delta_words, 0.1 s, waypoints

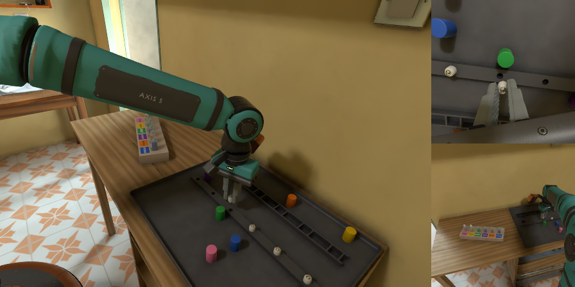R 62 445 478, 0 100 1, -86 0 51, 14. Camera 1278, 2 51 86, 100 -5 0

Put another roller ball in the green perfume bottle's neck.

R left 50 up 60 away 70 tipaway 0 close 6
